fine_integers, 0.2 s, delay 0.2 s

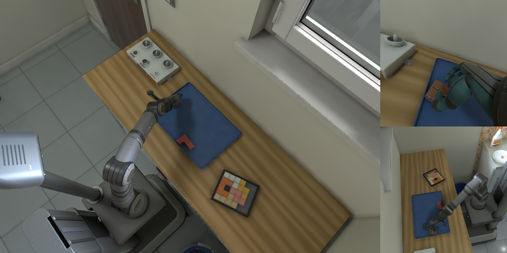R 519 237 31, 13 42 -90, 96 -28 0, 21, tips 13 16 90, 14 63 91, 6 36 62. Base. Camera 195 -253 1119, 25 28 -93, 74 -67 0
51872,23742,3091,-22553,-16976,-5281,2081,1341,1613,9009,1357,6265,9132,563,3643,6186,0,0,0

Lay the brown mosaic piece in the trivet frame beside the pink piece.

51998,24269,1040,-22492,-17052,-5257,3719,1241,513,9509,1257,7365,9632,564,3628,6119,-4,4,0
